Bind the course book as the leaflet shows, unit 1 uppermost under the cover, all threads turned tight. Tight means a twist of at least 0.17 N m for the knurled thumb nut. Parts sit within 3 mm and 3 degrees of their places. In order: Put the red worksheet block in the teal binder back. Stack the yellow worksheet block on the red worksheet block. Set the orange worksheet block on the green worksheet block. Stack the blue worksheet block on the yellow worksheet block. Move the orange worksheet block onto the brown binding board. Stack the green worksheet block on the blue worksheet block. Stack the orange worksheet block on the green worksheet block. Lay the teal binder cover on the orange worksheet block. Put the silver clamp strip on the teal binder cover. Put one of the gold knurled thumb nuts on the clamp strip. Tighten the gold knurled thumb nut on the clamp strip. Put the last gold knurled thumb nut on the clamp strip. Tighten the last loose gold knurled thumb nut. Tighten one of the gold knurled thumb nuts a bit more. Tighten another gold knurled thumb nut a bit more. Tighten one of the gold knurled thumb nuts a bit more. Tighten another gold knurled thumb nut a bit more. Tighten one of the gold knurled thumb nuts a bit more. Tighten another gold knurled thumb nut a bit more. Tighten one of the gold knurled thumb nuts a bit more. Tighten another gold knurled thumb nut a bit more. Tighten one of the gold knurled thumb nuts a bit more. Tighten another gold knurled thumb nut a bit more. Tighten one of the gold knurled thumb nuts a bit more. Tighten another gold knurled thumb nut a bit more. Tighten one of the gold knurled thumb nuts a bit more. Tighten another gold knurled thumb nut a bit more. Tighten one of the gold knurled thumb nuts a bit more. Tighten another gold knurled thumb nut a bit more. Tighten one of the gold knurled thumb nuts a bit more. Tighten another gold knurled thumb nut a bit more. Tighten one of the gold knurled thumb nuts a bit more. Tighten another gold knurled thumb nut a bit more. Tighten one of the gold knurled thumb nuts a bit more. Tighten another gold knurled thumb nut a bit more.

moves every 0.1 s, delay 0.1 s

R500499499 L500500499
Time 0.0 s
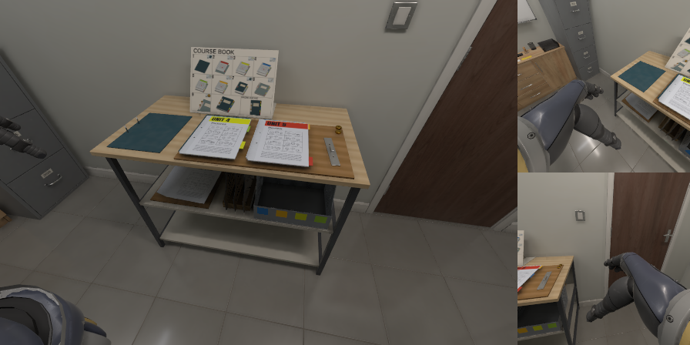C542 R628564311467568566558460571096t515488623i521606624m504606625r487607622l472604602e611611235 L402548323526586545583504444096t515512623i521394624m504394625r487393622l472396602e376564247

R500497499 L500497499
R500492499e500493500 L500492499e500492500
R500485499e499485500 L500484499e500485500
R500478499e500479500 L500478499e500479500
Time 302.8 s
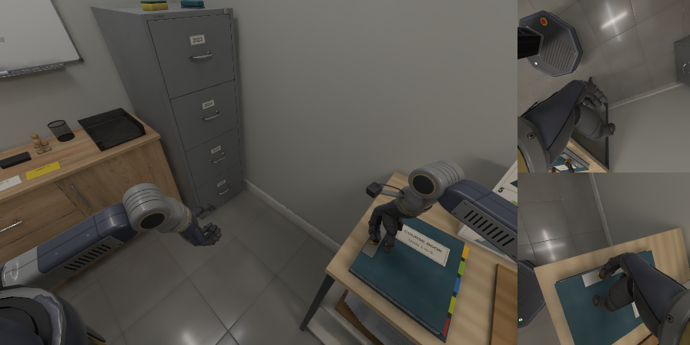C542 R584632325483587454528549583044t515517625i523575625m506577625r490540566l478539560e623575257 L467624340550543575517410540047t515484624i521422625m504422625r487422622l472420609e386593273

R494505501498560500500i502509500
R495505502498560501500e496508506
R496505503498559501500e494507510
R497505504498559501500m499503501e493511510
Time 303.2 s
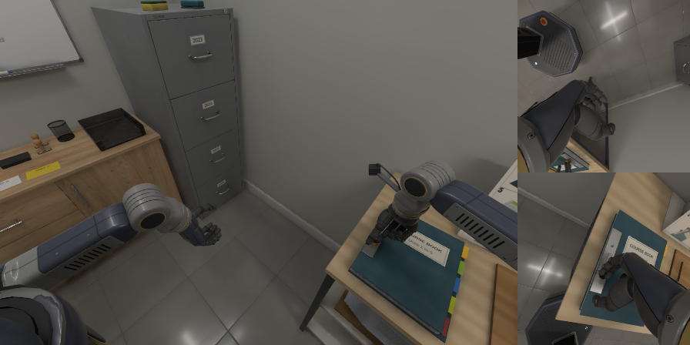C542 R581632328455587479577549539044t515517625i524576625m507576625r490540566l478539560e622577259 L467624340549543575517410540047t515484624i521422625m504422625r487422622l472420609e386593273

R499505504499560501500i501509501e493512509
R500505504499560501500e492512510
R502505504499560501500e491514510
R502504503499556502500e491514509
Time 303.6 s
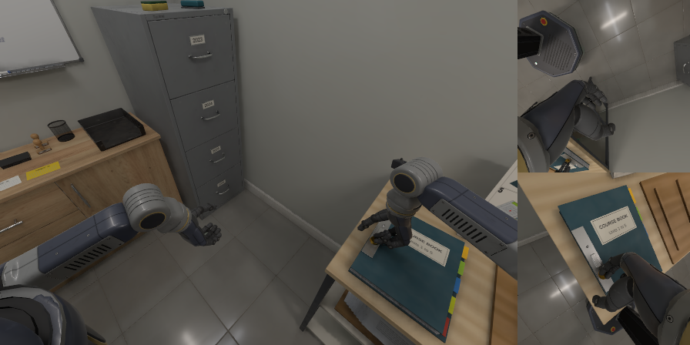C542 R581632333458587527575550456044t515517625i524575625m506576625r490540566l478539560e619582264 L467625340549543575517410540047t515484624i521422625m504422625r487422622l472420609e386593273

R501499501499535502500i501510501
R500494499499509501500
R499494496499478501500
R497496494500454501500i500504500m501498499e507490493
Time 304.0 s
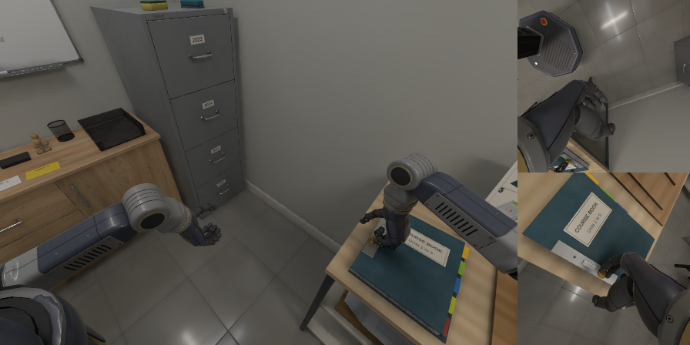C542 R582630333465587535562550439049t515517625i525583626m506579626r490540566l478539560e617583265 L467625340549543575517410540047t515484624i521422625m504422625r487422622l472420609e386593272

R497498493501444500500i499494500e508488491
R498499492501441500500i499492500e507489491
R500500492500441500500m500499500e507490490
R502500492500441500500i500497499e506491491
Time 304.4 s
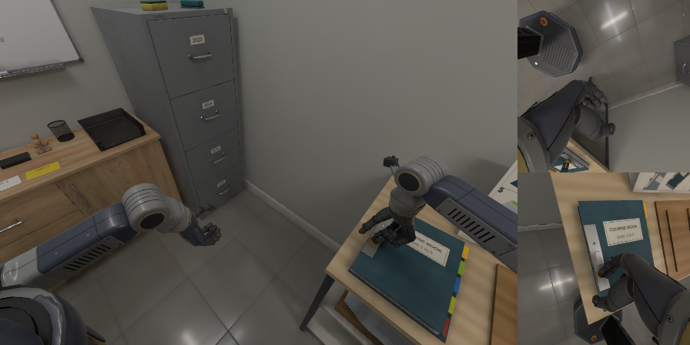C542 R580630329451587491585550515045t515517625i524578626m507577625r490540566l478539560e621577261 L467624340549543575517410540047t515484624i521422625m504422625r487422622l472420609e386593273

R503499493500441500500e504493494
R504499493500441500500e503495495
R505499494500441500500e503496495
R506500496501441500500e501496499
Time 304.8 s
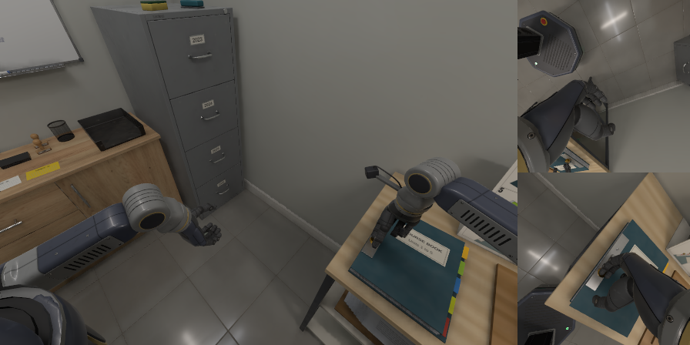C542 R582630325471586459550551571045t515517625i524577625m506576625r490540566l478539560e622575258 L467624340549543575517410540047t515484624i521422625m504422625r487422622l472420609e386593272

R506500498501441500500e500497501
R507499499501442500500e499498503
R507499500500442500500e498499505
R506499501500441500500e497500507
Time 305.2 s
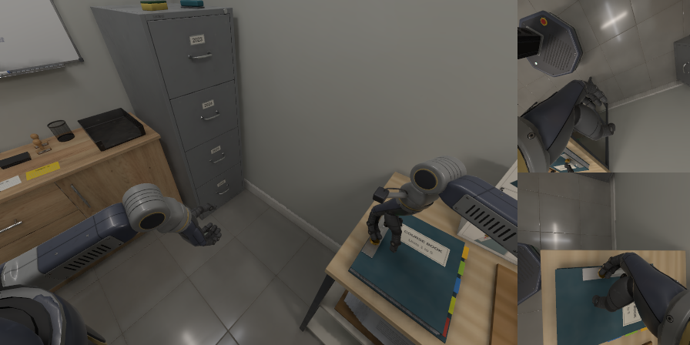C542 R587630324513587452477550583045t515517625i524577625m506576625r490540566l478539560e623573258 L467624340549543575517410540047t515484624i521422625m504422625r487422622l472420609e386593273

R505499503501441500500e496499509
R505500504501441500500e496499509
R504500505500441500500e495499511
R502500506500441500500e495498511
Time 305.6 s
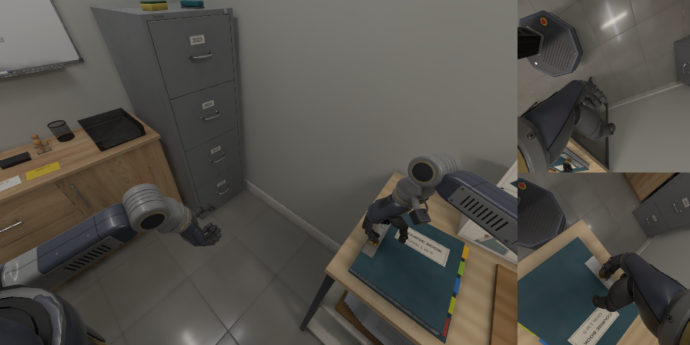C542 R590630328548587485417550525045t515517625i524577625m506576625r490540566l478539560e621573262 L466624340549543575517410540047t515484624i521422625m504422625r487422622l472420609e386593272

R500499506500441500500e495498510
R499499506500441500500e495497510
R497499505500441500500e496496508
R496500505500445500500e497496506
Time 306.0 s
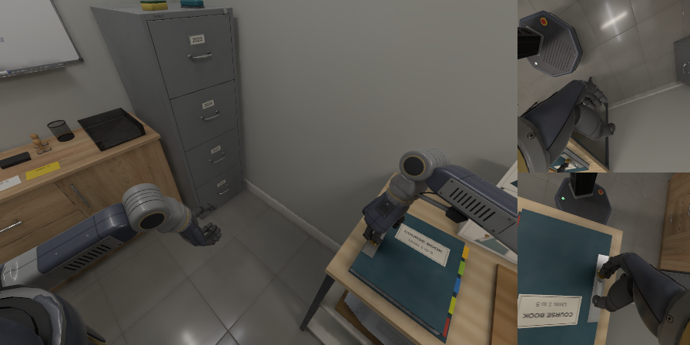C542 R590630332541587528428550451045t515517625i524577625m506576625r490540566l478539560e619571266 L467624340549543575517410540047t515484624i521422625m504422625r487422622l472420609e386593272

R498500503500466500500e498497504
R499500500500488500500
R500499499
hold
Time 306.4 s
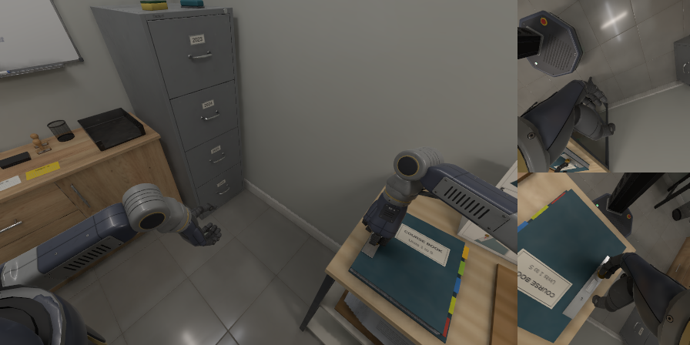C542 R589630333531587539446550432045t515517625i524577625m506576625r490540566l478539560e619571267 L467624340549543575517410540047t515484624i521422625m504422625r487422622l472420609e386593272

hold
hold
R500506499
R500511499500504500500
R501508497500525500500
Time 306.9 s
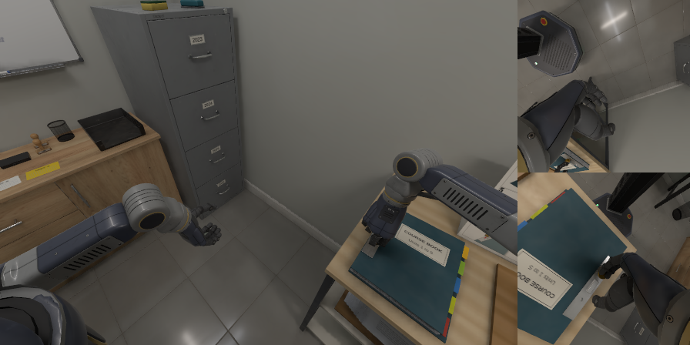C542 R589632333531587539446550432044t515517625i524576625m506576625r490540566l478539560e619571267 L467624340549543575517410540047t515484624i521422625m504422625r487422622l472420609e386593272

R504504495501547500500i500501501e502506495
R504503494501557500500i500503501e503503494
R504503494500559500500i500504501m500502501e504505491
R502503493500560500500i500505501m500503501e504506491
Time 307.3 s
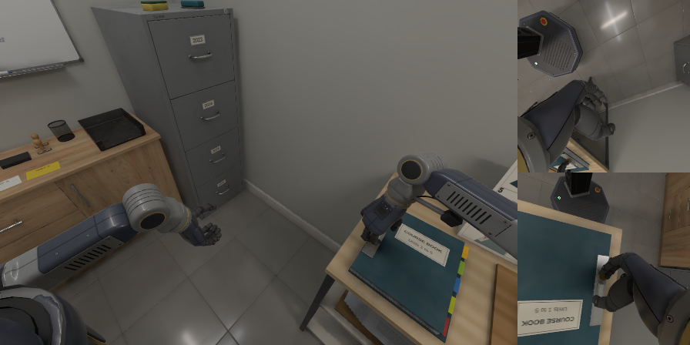C542 R590632330548587511415550481042t515517625i523573625m507575625r490540566l478539560e620573266 L467625340550543575517410540047t515484624i521422625m504422625r487422622l472420609e386593273

R501503492500560499500i500506501e504504491
R500503492500560499500e504504490
R498504493500560499500i501507501e504504490
R497504493500560499500i501507501m500503502e503504492
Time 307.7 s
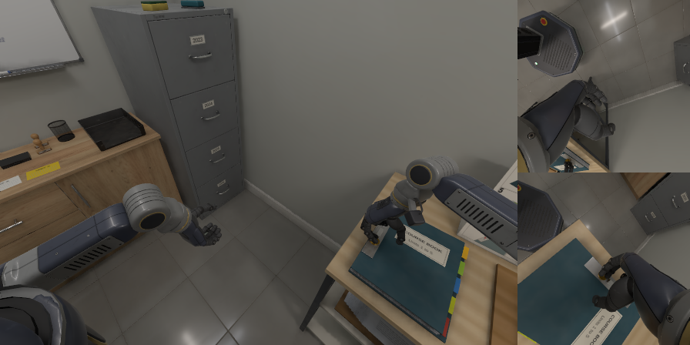C542 R589632326535587465439549562042t515517625i523573625m506576625r490540566l478539560e622575260 L467625340550543575517410540047t515484624i521422625m504422625r487422622l472420609e386593273

R496504494499560500500i501508501e503503492
R495504495499559500500i501508501e502503494
R494504496499559500500i501508501e500504498
R494505498498560500500i501509500e499505500
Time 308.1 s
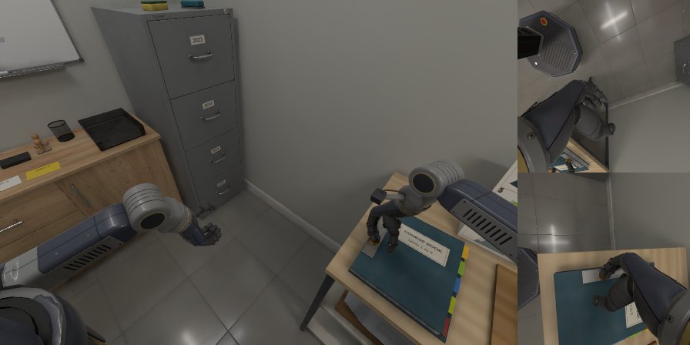C542 R585632325494587452509549587044t515517625i523575626m506577625r490540566l478539560e623576257 L467625340550543575517410540047t515484624i521422625m504422625r487422622l472420609e386593273

R494505499498560500500i502509500m499502501e498506502
R495505500498559500500e497507504
R495505502498559501500e495509507
R496505503498560501500e494510509
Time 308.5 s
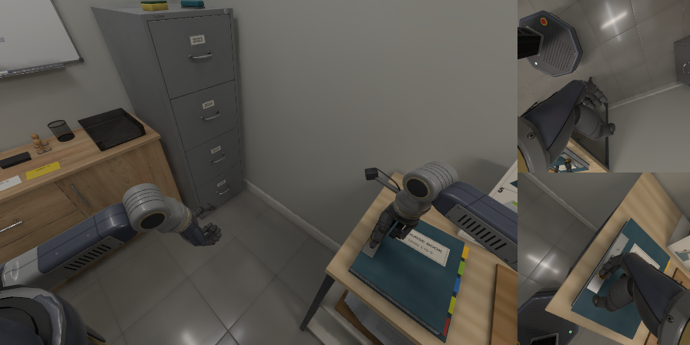C542 R581632327458587474573549548044t515517625i524576625m506576625r490540566l478539560e622579259 L467625340550543575517410540047t515484624i521422625m504422625r487422622l472420609e386593273

R497505504498560501500e492512511
R499505504498560501500i501509501e491513511
R500505504499559501500e491513510
R502505504499559501500m500503501e490515510
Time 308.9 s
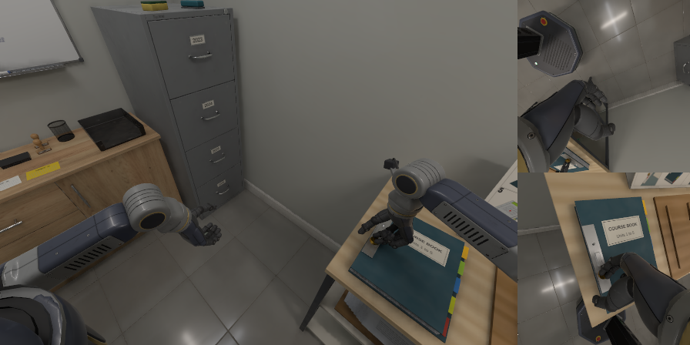C542 R581632332453587516583550474043t515517625i524575625m506576625r490540566l478539560e619583263 L467625340550543575517410540047t515484624i521422625m504422625r487422622l472420609e386593273

R502504504499556502500e490514510
R501499502499535502500
R500494499499509501500i500510501
R499494496500478501500m500501500
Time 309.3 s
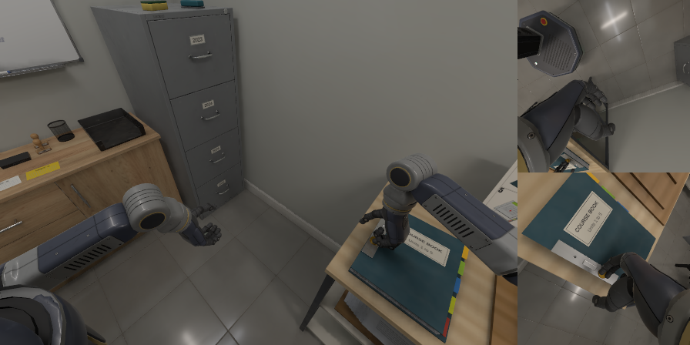C542 R582631333466587536559550436048t515517625i524581626m506579626r490540566l478539560e616585265 L467625340549543575517410540047t515484624i521422625m504422625r487422622l472420609e386593272

R497497494500454501500i500503500m500498499e508490492
R497499492500444500500i500494499e509487491
R498499492501441500500i500492499e508488491
R500499492500441500500e508490489
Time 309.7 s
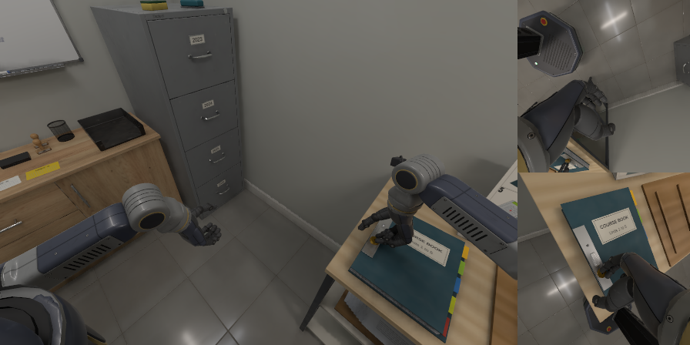C542 R580630330450586502586550496046t515517625i524579625m506577625r490540566l478539560e620580262 L466624340549543575517410540047t515484624i521422625m504422625r487422622l472420609e386593273

R502499492500441500500e506492491
R503499493500441500500e506492491
R504500493501441500500e504493494
R505500495501441500500e503494496
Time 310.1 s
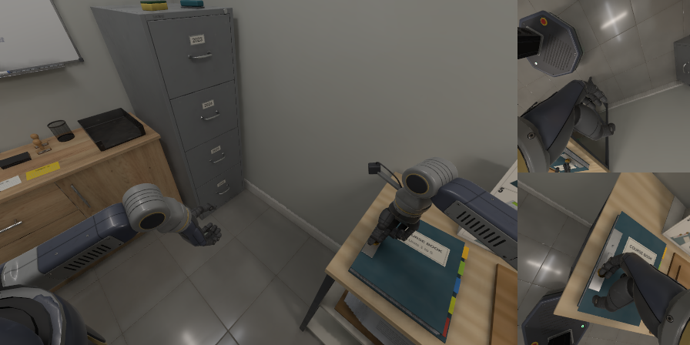C542 R581630326463586466564550558045t515517625i524577625m506577625r490540566l478539560e622578259 L467624340549543575517410540047t515484624i521422625m504422625r487422622l472420609e386593272

R506499496500441500500e501497499
R507499497500442500500e500497501
R506499498501441500500e500498501
R506500500501441500500e499497504
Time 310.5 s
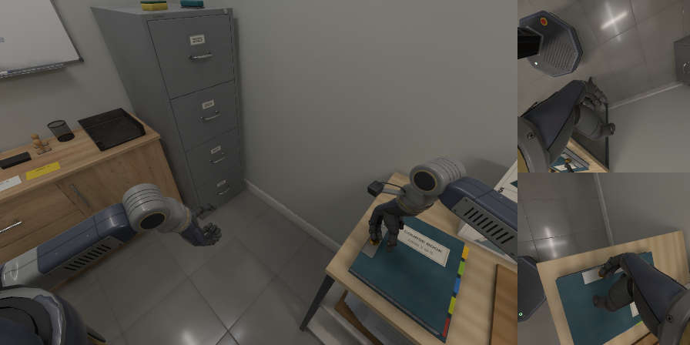C542 R586630324508587451486550585045t515517625i524577625m506577625r490540566l478539560e622575258 L467625340549543575517410540047t515484624i521422625m504422625r487422622l472420609e386593272

R506500502500441500500e497497508
R506499503500441500500e496497510
R505499504501441500500e496499509
R503500505501441500500e495499511
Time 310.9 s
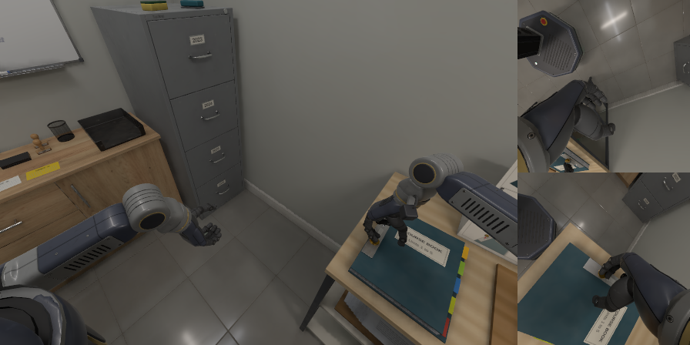C542 R590630326543587475425550543045t515517625i524577625m506577625r490540566l478539560e621574261 L467625340549543575517410540047t515484624i521422625m504422625r487422622l472420609e386593272

R502500506500441500500e495497511
R501499506500441500500e495496511
R499499506501442500500e496495509
R497500505501442500500e496497508
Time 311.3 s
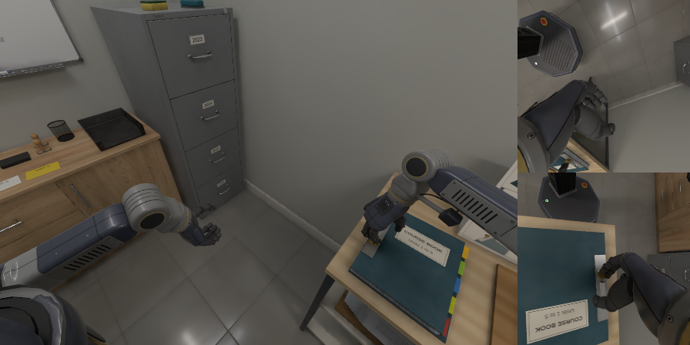C542 R591630331548587513416550478045t515517625i524577625m506577625r490540566l478539560e620573264 L466624340549543575517410540047t515484624i521422625m504422625r487422622l472420609e386593272

R496499504500445500500e496496508
R498499502500466500500
R499500501500488500500
hold
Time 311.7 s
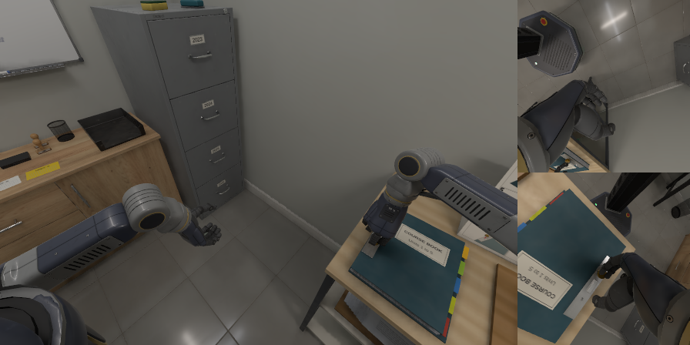C542 R589630333531587539446550432045t515517625i524577625m506577625r490540566l478539560e619571267 L467624340549543575517410540047t515484624i521422625m504422625r487422622l472420609e386593272

hold
R500505499
R500510498500504499500
R502508496500524499500
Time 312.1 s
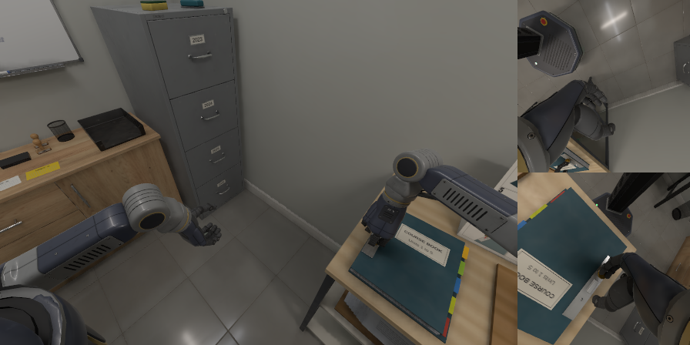C542 R589632333532587538445550433044t515517625i524575625m506576625r490540566l478539560e618573267 L467624340549543575517410540047t515484624i521422625m504422625r487422622l472420609e386593273

R504504495500547500500e501505497
R505503494500558500500i500503501e503505493
R504503493501560499500i500504501e504506491
R503503493501560499500i500505501e504505491
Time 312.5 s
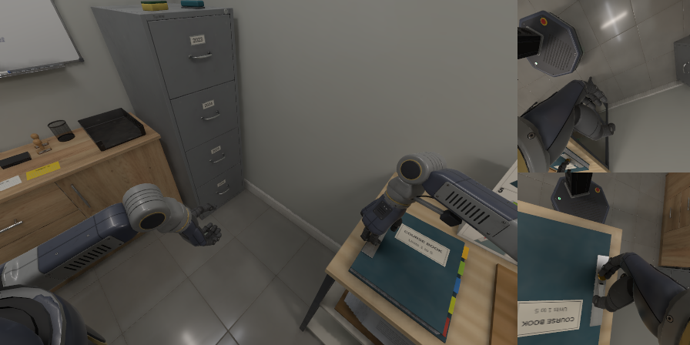C542 R590632330549587510415550482042t515517625i523573625m506575625r490540566l478539560e619574266 L467625340550543575517410540047t515484624i521422625m504422625r487422622l472420609e386593273

R502503492500559500500e504506490
R500503492500559500500i501506501m501502502e504505490
R498503492500560499500i501507501e504504490
R497503493500560499500m501503502e503503492
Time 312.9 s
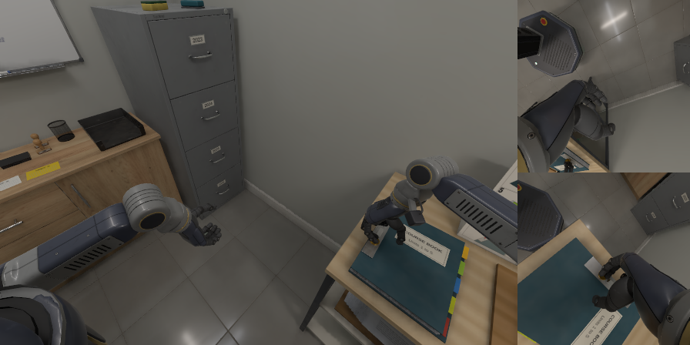C542 R589632326539587469432549554042t515517625i523574625m506575625r490540566l478539560e621576261 L467625340550543575517410540047t515484624i521422625m504422625r487422622l472420609e386593273

R495504494499560500500i501507501e502503494
R494504495499560500500i501508501m500503501
R494504496499559499500
R494505498499559500500i501508500e499506499
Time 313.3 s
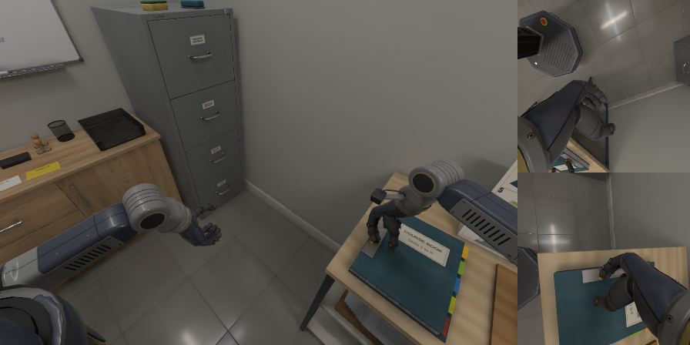C542 R585632325500587451500549587043t515517625i523575626m507577626r490540566l478539560e622577258 L467625340550543575517410540047t515484624i521422625m504422625r487422622l472420609e386593273

R494505500499560500500e498506502
R495505501498560500500e496508505
R495505502498560501500i501508500e495509507
R497505503499560501500m499502501e494510508
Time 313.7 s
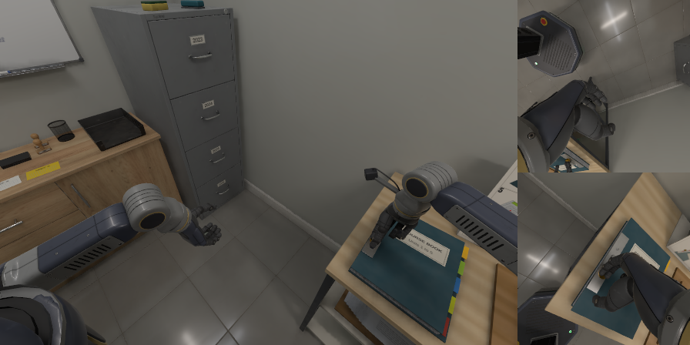C542 R582632327462587469567549556043t515517625i524575625m507576625r490540566l478539560e622580258 L467625340550543575517410540047t515484624i521422625m504422625r487422622l472420609e386593273

R498504504499560501500i501509501e492512510
R499504504498560501500i501509501m499503501e490514511
R500504504498559501500e490514511
R503505504499559501500e490514510
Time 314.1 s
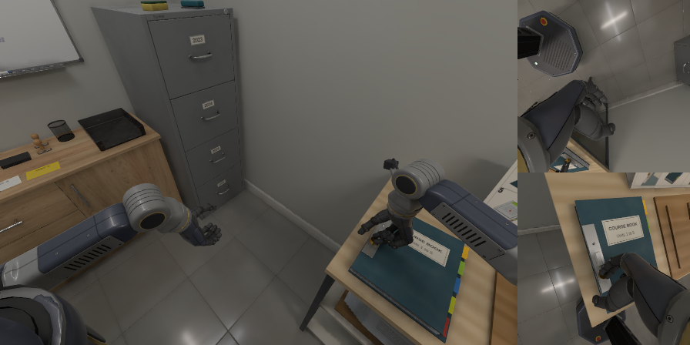C542 R580632331452587511585550483044t515517625i524575625m506576625r490540566l478539560e619584262 L467625340550543575517410540047t515484624i521422625m504422625r487422622l472420609e386593273

R503504504499556501500e490514509
R502498502499536501500i501510501m499504501
R501493499500509501500i501511501
R499494496500478501500m500501500e506488497
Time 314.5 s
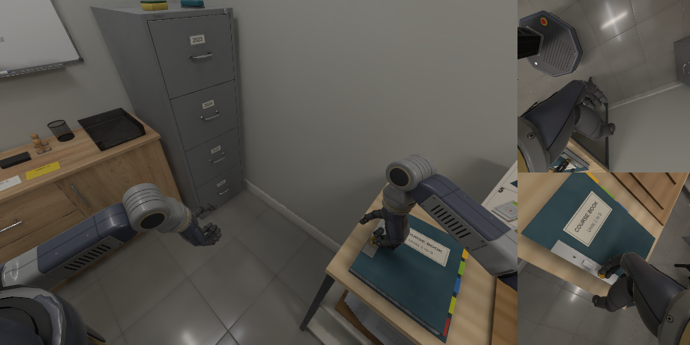C542 R582631333466587536559550437048t515517625i525582626m505579626r490540566l478539560e616587265 L467625340549543575517410540047t515484624i521422625m504422625r487422622l472420609e386593272

R497497494500454501500i500502500m501498499e512476493
R497498493500444500500i499494499e512478491
R499499492500441500500i499492500e509486490
R500499492500441500500i499493500m500499500e507490490
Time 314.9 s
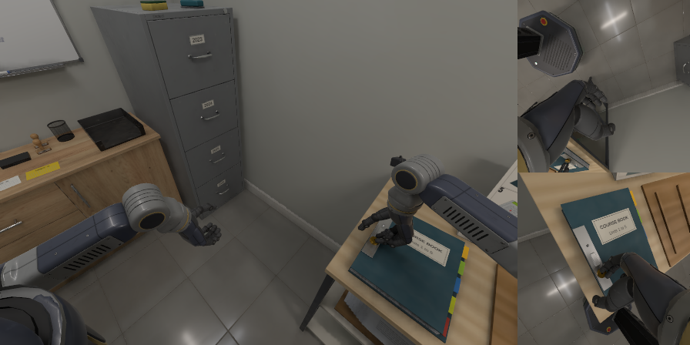C542 R580630330450587502587550496047t515517625i524580626m506577625r490540566l478539560e620579262 L467624340549543575517410540047t515484624i521422625m504422625r487422622l472420609e386593273

R501499492500441500500e506491491
R503500493500441500500e505492493
R504500493500441500500e503499494
R505499494500441500500
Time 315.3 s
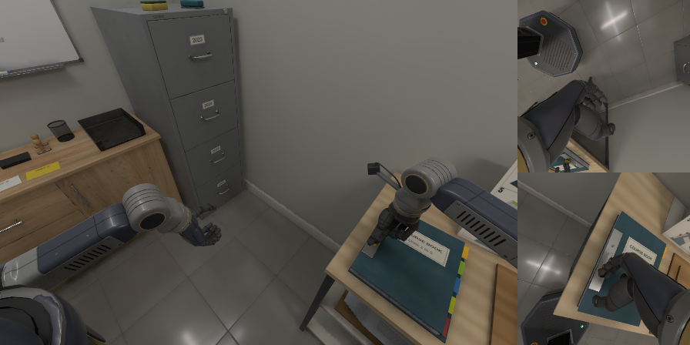C542 R581630326463587466564550558044t515517625i524576626m506577625r490540566l478539560e622576259 L466624340549543575517410540047t515484624i521422625m504422625r487422622l472420609e386593272

R506499496500441500500
R507499498500442500500
R507499499501442500500e500496502
R506500500501441500500e499496504
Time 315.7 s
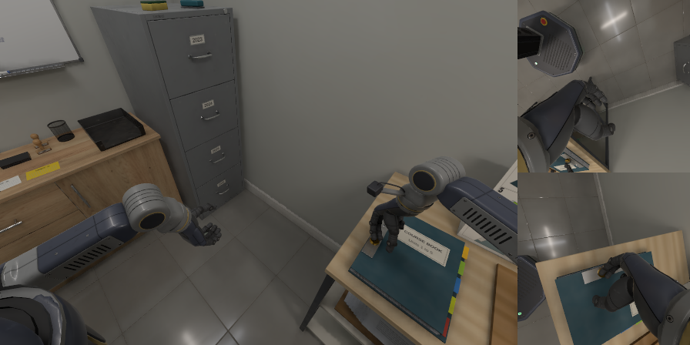C542 R586630324508586450486550585044t515517625i524576626m506577625r490540566l478539560e622576258 L467624340549543575517410540047t515484624i521422625m504422625r487422622l472420609e386593272

R506500501500441500500e497497508
R505500503500441500500e496497510
R505499504500441500500e496497510
R503499505500441500500e495498511
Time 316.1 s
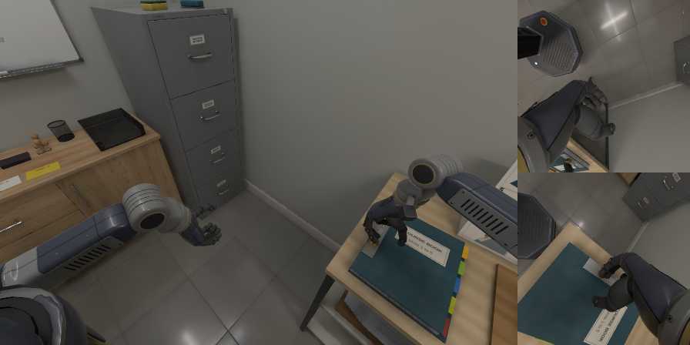C542 R590630326541586471430550551044t515517625i524576626m506577625r490540566l478539560e621575260 L467624340549543575517410540047t515484624i521422625m504422625r487422622l472420609e386593272

R502499506500441500500e495497511
R501499506500441500500e495496511
R499500506500441500500e496491510
R497500505500441500500e497489508
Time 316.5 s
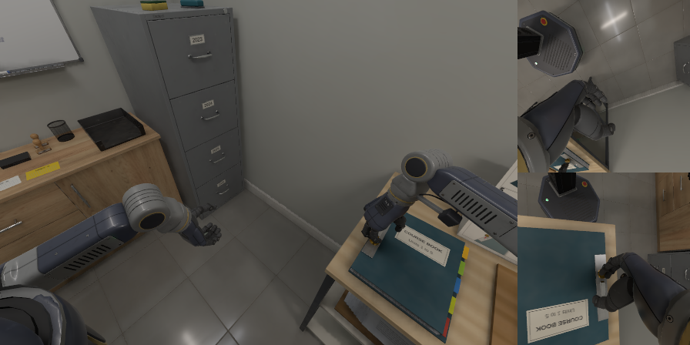C542 R590630331547586518419550469044t515517625i524576626m506577625r490540566l478539560e619572265 L467624340549543575517410540047t515484624i521422625m504422625r487422622l472420609e386593272

R497499504500446500500e497492507
R498499502500466500500
hold
R499500500500498500500
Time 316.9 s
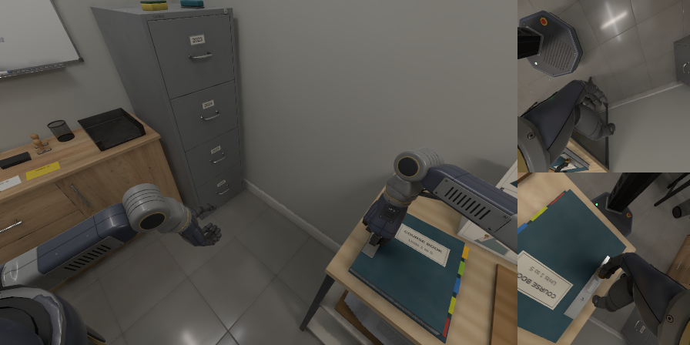C542 R589630333532586539446550433044t515517625i524576626m506577625r490540566l478539560e619570267 L467625340549543575517410540047t515484624i521422625m504422625r487422622l472420609e386593272

hold
hold
R500506499
R501511498500505500500
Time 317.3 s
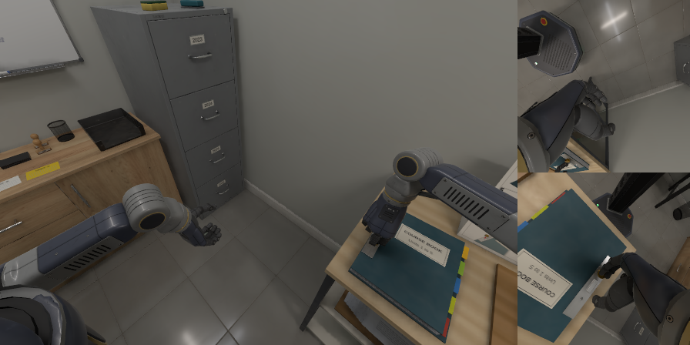C542 R589630333531586539446550432044t515517625i524576626m506577625r490540566l478539560e619570267 L467625340549543575517410540047t515484624i521422625m504422625r487422622l472420609e386593272

R502508496500525500500
R504504496500547500500e502505495
R505504495500557500500i501504500e503503494
R504503493500559500500i501505500m500502501e504504492
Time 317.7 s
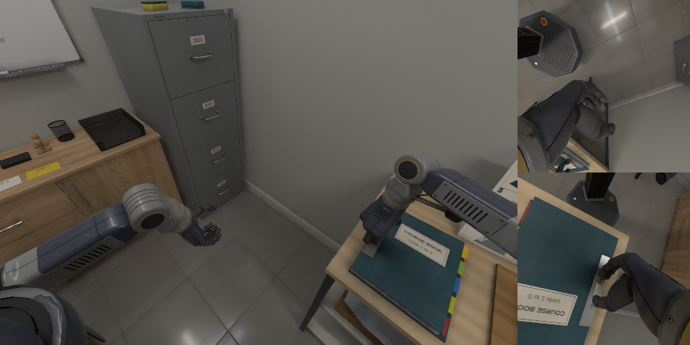C542 R590633332545587520421550463042t515517625i523573625m506575625r490540566l478539560e619573267 L467625340550543575517410540047t515484624i521422625m504422625r487422622l472420609e386593273

R503503492500560499500i501506500e505505489
R502503492500560499500i501506500e505504489
R500503492500560499500i501507501m500503502e505505488
R499503492500560499500e504504490
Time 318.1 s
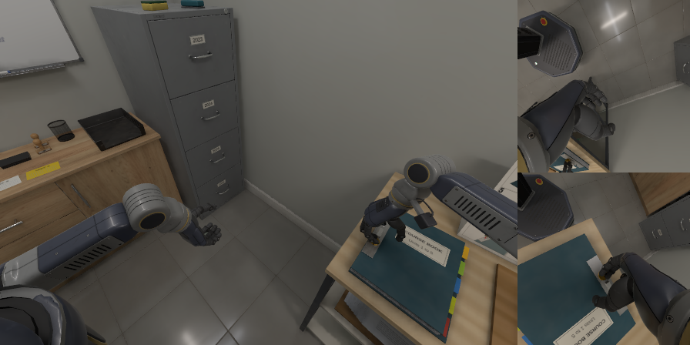C542 R590632327542587473427549547043t515517625i523574625m506575625r490540566l478539560e621574261 L467625340550543575517410540047t515484624i521422625m504422625r487422622l472420609e386593273

R497504493499560499500i501507501e504503490
R496504493499560499500e503503492
R495504495499559500500i501507501e502501495
R494505496499559500500m500502501e501502497
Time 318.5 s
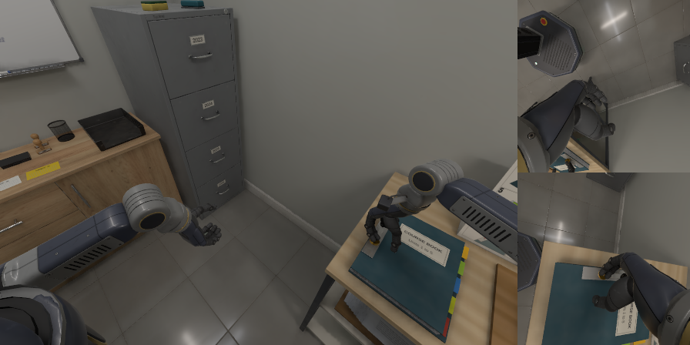C542 R586632325505587451490549587043t515517625i523575625m506576625r490540566l478539560e623575258 L467625340550543575517410540047t515484624i521422625m504422625r487422622l472420609e386593273

R494505498498560500500m500503501e499503501
R494505499498560500500
R494505500498559500500i501507501
R495505502498560500500i501508501e495508508
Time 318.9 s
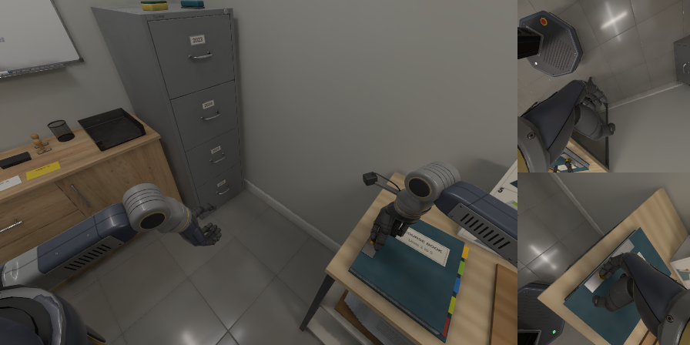C542 R582632326465587466560549563044t515517625i524575625m506577625r490540566l478539560e623577258 L467625340550543575517410540047t515484624i521422625m504422625r487422622l472420609e386593273

R496505503498560501500e494507510
R497505503498559501500e493510510
R499505504498559501500e493512509
R500505504499560501500e491513511
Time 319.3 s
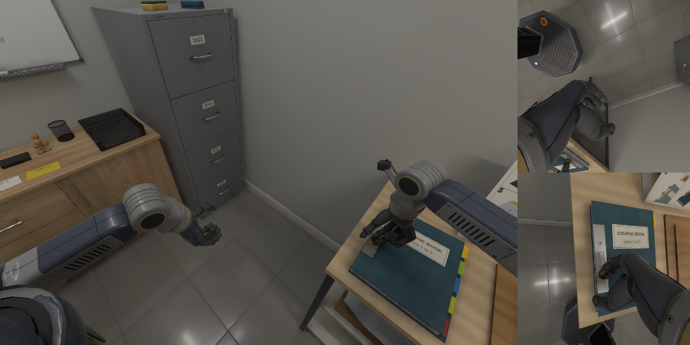C542 R581632330451587505587549493044t515517625i524575625m507576625r490540566l478539560e620580262 L467625340549543575517410540047t515484624i521422625m504422625r487422622l472420609e386593273

R501505504499560501500i501509501e491515510
R502504504499556501500m500503500e491514509
R501499502499535502500i501510500e494508506
R500494499499509502500
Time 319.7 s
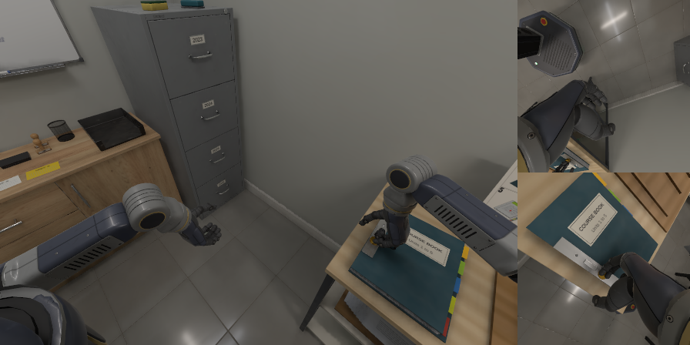C542 R582632334467587537559550436045t515517625i524577626m507578625r490540566l478539560e617584265 L467625340549543575517410540047t515484624i521422625m504422625r487422622l472420609e386593273

R499494496500478501500m500499500
R498496494501454501500i500502500m500498500e507489493
R498498492500444500500i499494500m500498500e509486491
R498499492500441500500i499493500e507488492
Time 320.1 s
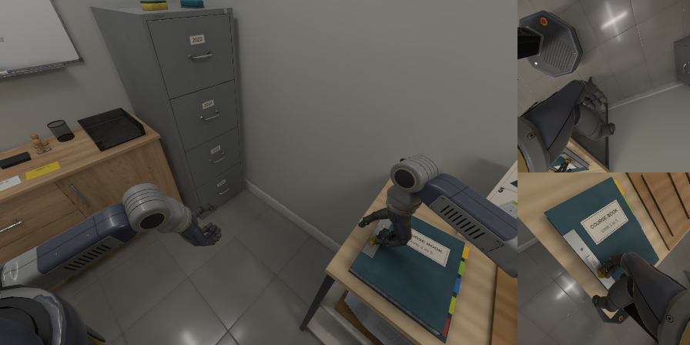C542 R580630331452587513583550477048t515517625i525582626m506577625r490540566l478539560e619580263 L466624340549543575517410540047t515484624i521422625m504422625r487422622l472420609e386593273

R499500493500441500500i499494500e506491492
R501500493500441500500e506492491
R503500492500441500500e505493492
R504499493500441500500e504493494
